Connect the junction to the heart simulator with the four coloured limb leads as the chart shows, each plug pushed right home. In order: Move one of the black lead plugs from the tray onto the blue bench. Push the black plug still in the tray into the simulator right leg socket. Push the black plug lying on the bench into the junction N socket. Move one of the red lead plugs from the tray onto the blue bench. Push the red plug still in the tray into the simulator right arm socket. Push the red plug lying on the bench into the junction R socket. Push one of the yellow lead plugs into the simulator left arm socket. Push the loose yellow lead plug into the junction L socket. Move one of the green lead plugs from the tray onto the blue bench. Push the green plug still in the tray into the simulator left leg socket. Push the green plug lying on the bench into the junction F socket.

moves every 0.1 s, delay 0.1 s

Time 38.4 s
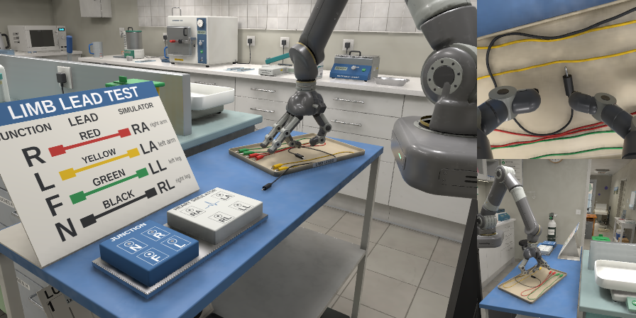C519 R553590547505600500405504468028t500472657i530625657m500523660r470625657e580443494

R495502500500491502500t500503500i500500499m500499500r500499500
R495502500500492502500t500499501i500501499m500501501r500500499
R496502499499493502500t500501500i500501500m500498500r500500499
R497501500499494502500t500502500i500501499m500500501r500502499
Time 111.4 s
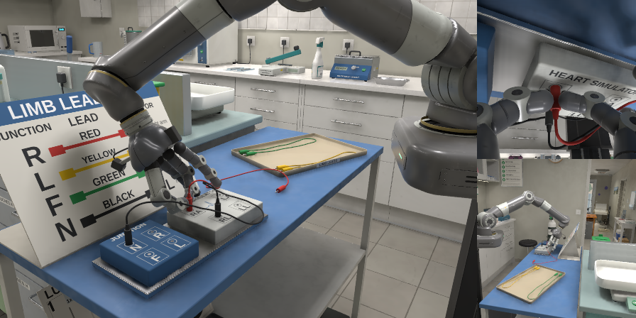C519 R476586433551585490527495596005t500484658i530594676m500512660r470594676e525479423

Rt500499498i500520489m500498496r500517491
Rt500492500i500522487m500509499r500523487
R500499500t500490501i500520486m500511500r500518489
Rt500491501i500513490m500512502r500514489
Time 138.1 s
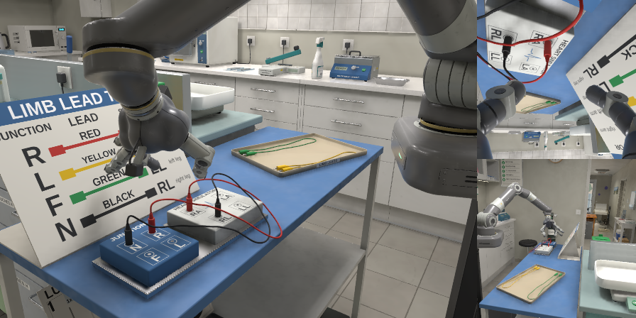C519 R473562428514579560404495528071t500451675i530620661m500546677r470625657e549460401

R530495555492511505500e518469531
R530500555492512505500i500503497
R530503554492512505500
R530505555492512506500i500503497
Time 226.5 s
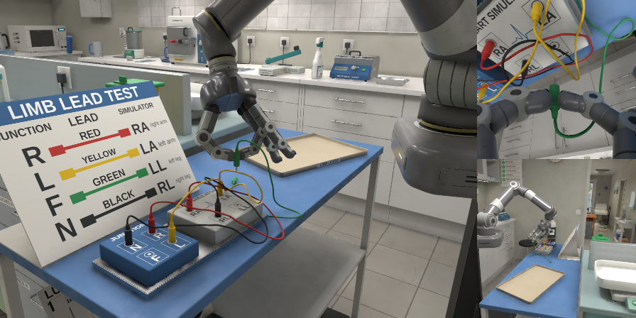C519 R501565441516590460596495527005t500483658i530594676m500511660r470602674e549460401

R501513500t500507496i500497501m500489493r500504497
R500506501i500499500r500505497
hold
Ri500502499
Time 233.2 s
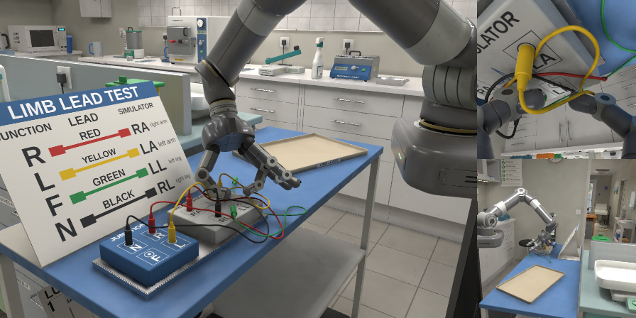C519 R501585441518585450596495526024t500475658i530624658m500523660r470620661e535473407

R500498499504498502500
R500497498508496505500
R502496496511495506500
R502496497512495507500
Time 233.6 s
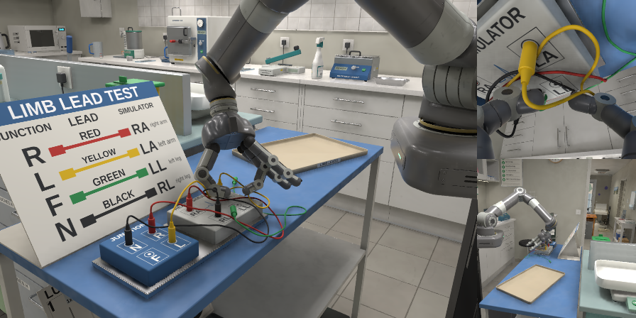C519 R501584441516588455596497529025t500475658i530624658m500523660r470623658e538472402

R500500498509496505500
R500505499504498502500
hold
hold
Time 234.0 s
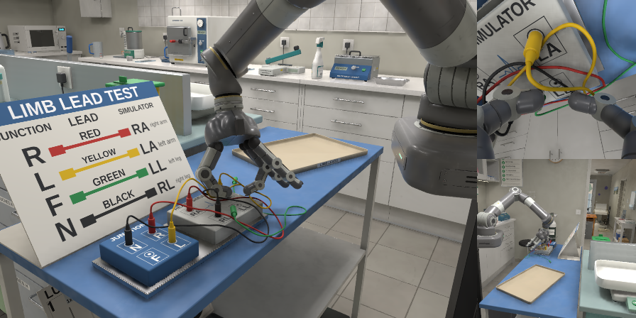C519 R501585440512594468594500534025t500475658i530624658m500523660r470623658e544472393

hold
hold
Rt500504500m500496500
Rt500505500m500495500
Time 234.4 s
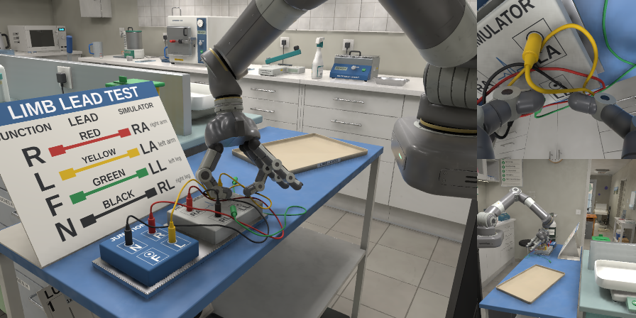C519 R501585440512594468594500534025t500475658i530624658m500523660r470623658e544473393

hold
Rt500504500m500495500
Rm500495500
Rt500503500m500495500
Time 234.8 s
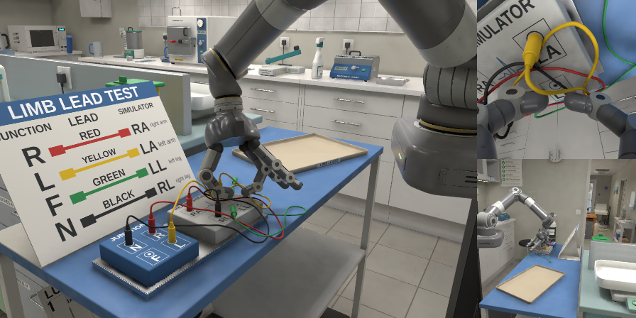C519 R501585440512594468594500534015t500480658i530624658m500518660r470623658e544473393

Rt500504500m500495500
Rt500504500m500495500
Rt500504500m500495500
Rt500504500m500495500
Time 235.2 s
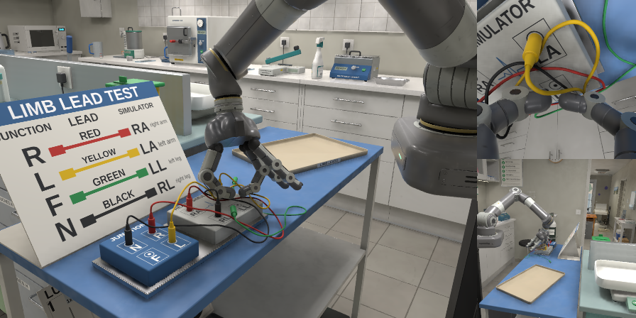C519 R501585440512594468594500534005t500483658i530624658m500512660r470623658e544473393

Rt500505499m500495500
Rt500505499m500495500
Rt500505500m500495500
Rt500505499
Rt500506499
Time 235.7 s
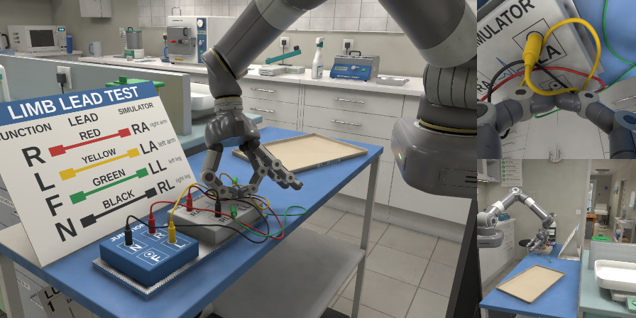C519 R501585440512594468594500534000t500488659i530624658m500507662r470623658e544473393

Rt500506498
Rt500506498
Rt500504496i500500499m500492495r500501499
Rt500509493i500497502m500483489r500498502
Rt500514489i500494505m500475482r500494505
Rt500516489i500494505m500474481r500491507
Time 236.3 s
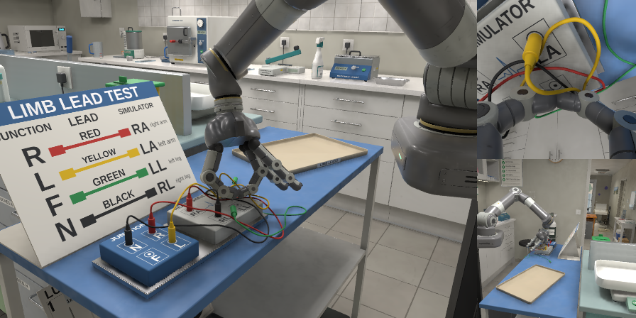C519 R501585440512594468594500534000t500490659i530618663m500507661r470622660e544473393

Ri500495504m500475482r500491507
Rt500515490i500495503r500492506
Ri500495503r500492505
Ri500497502r500494504
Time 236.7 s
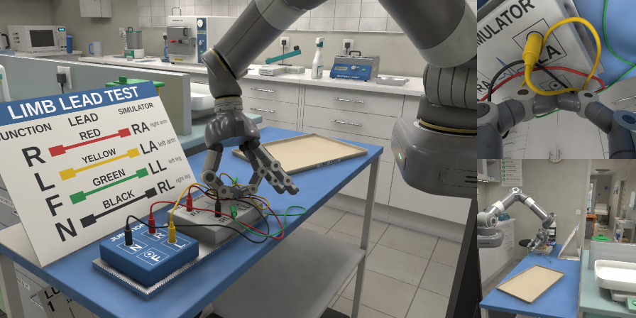C519 R501585440512594468594500534000t500490658i530610669m500506661r470611668e544473393

R500499500i500496502
R500494500t500508493i500501499m500484488r500503498
R500488500t500496497i500511492m500501495r500512491
R500485498502503500500t500487501i500515489m500514499r500512491
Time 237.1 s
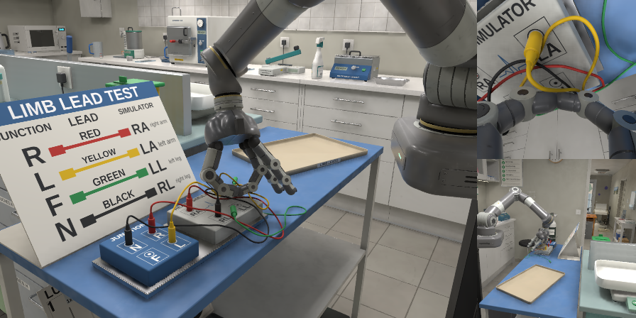C519 R501583440512594468594500534000t500489658i530608670m500506661r470609669e545472393

R500485496504506500500t500487502i500513489m500515500r500512490
R499490491507512500500t500490501i500508493m500512502r500509493
R498495488510517500500
R498500486512519500500
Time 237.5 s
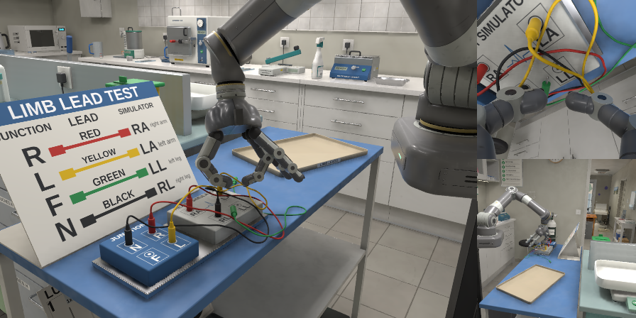C519 R501578438507596474598498520020t500477658i530623658m500520660r470623658e551471387

R498502486513520500500e526536456
R499502487513520500500
R498502487512519501500
R498503490509514500500
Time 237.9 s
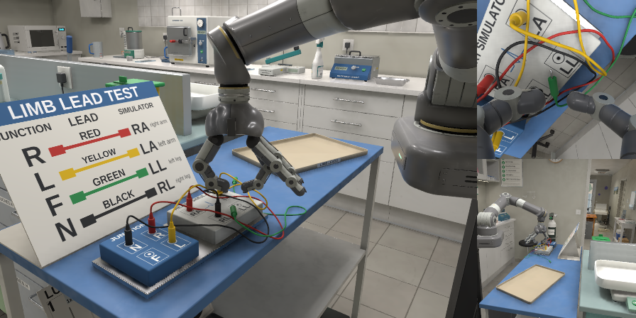C519 R500578433502599490600497493022t500476658i530625657m500521660r470625657e563485369

R499502493506509500500
R499501497503505500500
hold
hold
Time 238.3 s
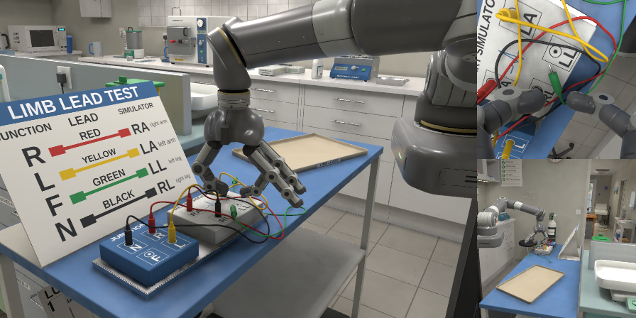C519 R499579430501600500597499476022t500476658i530625657m500521660r470625657e569494362

R500505501500500501500
R501511500500501503500
R501514500501502504500
R500515500501502503500
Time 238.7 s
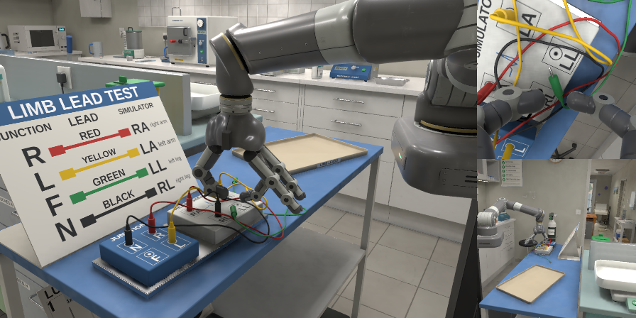C519 R499582430498600500597502475022t500476658i530625657m500521660r470625657e569496361

R500515500
R500513501500500501500
R500510500
R501508500t500501501
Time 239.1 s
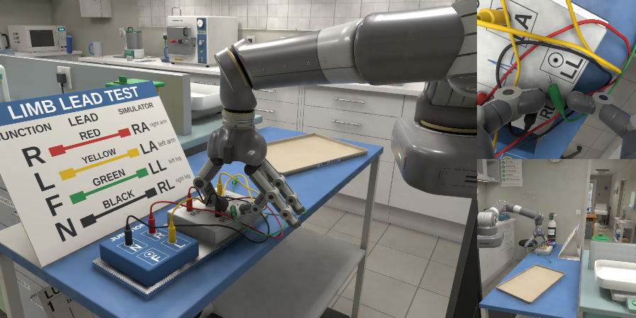C519 R499588430496600501596504473022t500476658i530625657m500521660r470625657e570502359

hold
hold
Rt500501501
Rt500505500m500497501
hold
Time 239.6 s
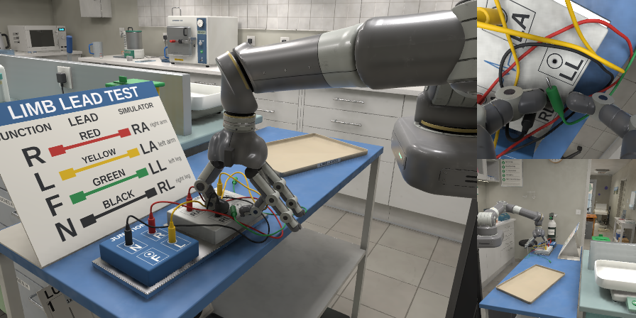C519 R499589430496600501596504474020t500477658i530625657m500520659r470625657e570503359

Rm500496501
Rt500503500m500496501
Rt500503500
Rt500503500m500496501
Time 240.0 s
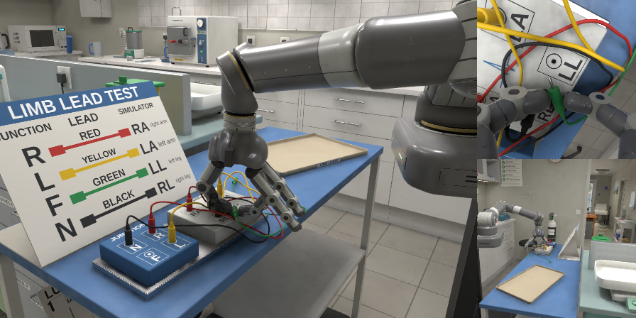C519 R499589430496600501596504474012t500482658i530625657m500517659r470625657e570503359

Rt500504500
Rt500499500m500500501
Rt500501499i500498502m500497499r500498501
Rt500503498i500493506m500494498r500495505
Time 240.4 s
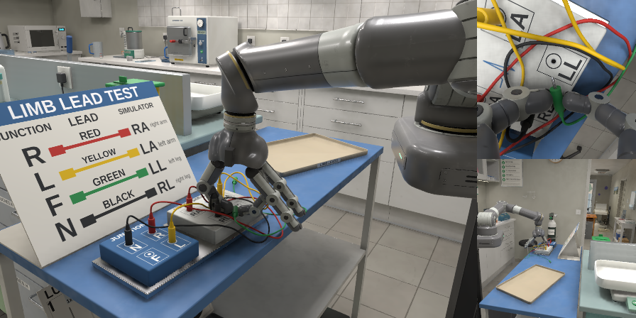C519 R500589430496600501596504474010t500483658i530625657m500517659r470625657e570503359

Rt500504498i500493506m500492498r500493506
Ri500492506m500494498r500492506
Ri500492506r500492506
Ri500492506m500495498r500492506
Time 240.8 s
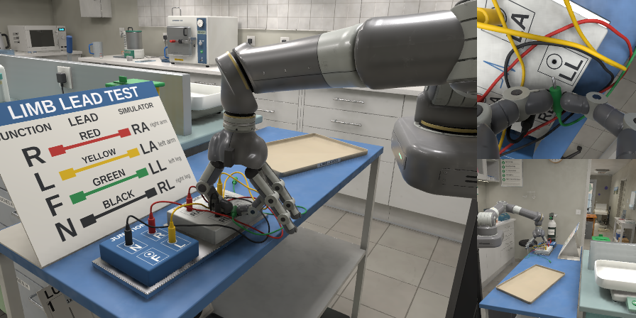C519 R499589430496600501596504474007t500484657i530616664m500514658r470616664e570503359

Ri500492505r500492505
Ri500492505r500492505
Ri500492505r500492505
R499497500i500492505r500492505
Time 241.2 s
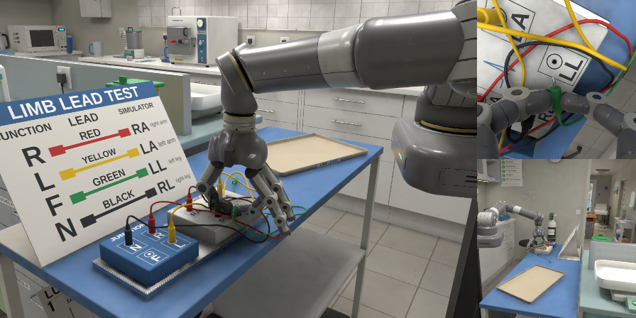C519 R499589430496600501596504474007t500484657i530607670m500514658r470607670e570503359

R499489500i500492504r500492504
R500480501
R501473500t500504498i500496502m500494498r500496502
R500469500i500496501r500496501
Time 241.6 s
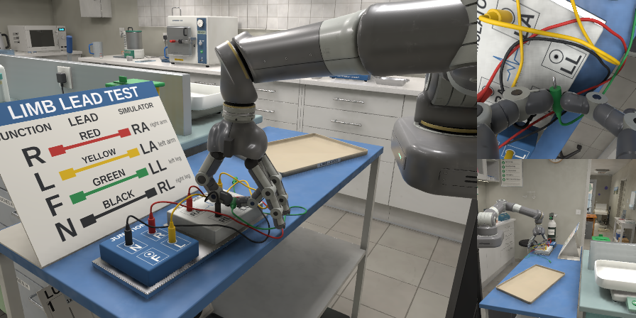C519 R499583430496600501596504474007t500484657i530598675m500514658r470598675e570500360

R500469501
R497472502500497499500
R493476504500492497500
R487479510499484494500
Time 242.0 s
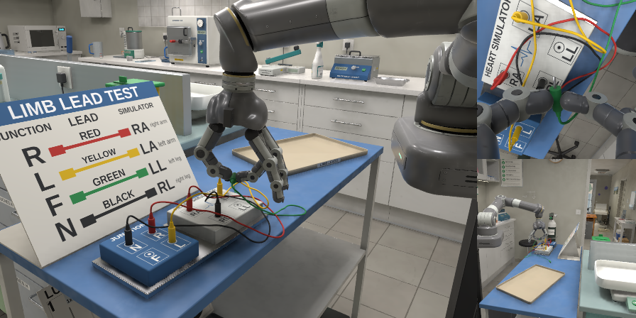C519 R498570430496600501597504477006t500484657i530594676m500514659r470594676e572490362

R480480515499476492500
R473484520500469490500
R466490524502465488500
R464503524503463488500
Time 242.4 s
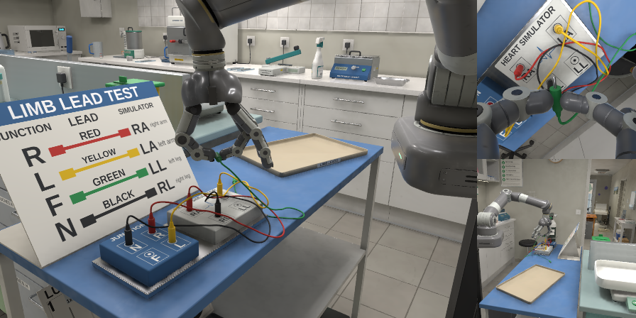C519 R489562437510599502598490517006t500484657i530594676m500514659r470594676e561477374

R466517521505462489500e464512524
R473526515506464491500e474522510
R481530509507468493500
R490531508506477496500
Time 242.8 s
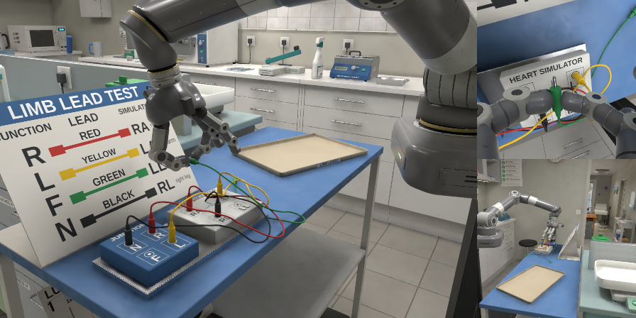C519 R475570446522596519571471565006t500484657i530594676m500514659r470594676e545480386

R498530508504486498500
R503527507502493500500
R504522505
R503513503
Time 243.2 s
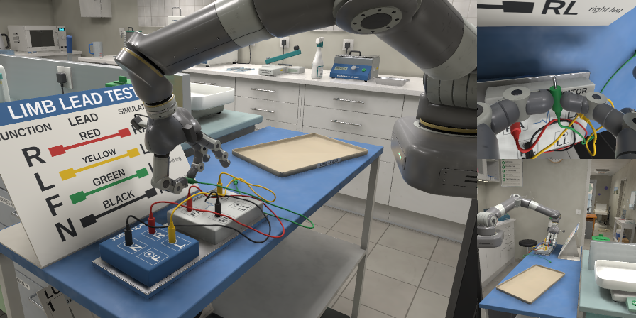C519 R474582450521594527556466576006t500484657i530594676m500514659r470594676e542487385

R502505502
hold
hold
hold
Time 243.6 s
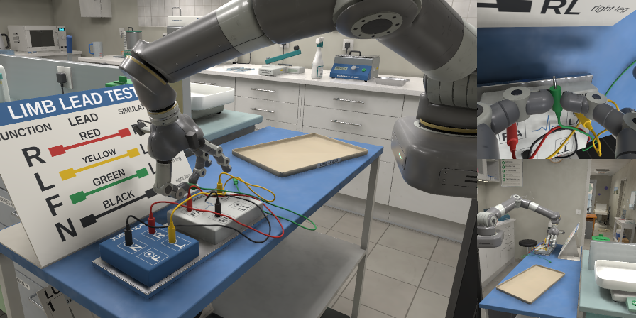C519 R475584450520594527556466575006t500484657i530594676m500514659r470594676e542488384

hold
hold
hold
R502506502
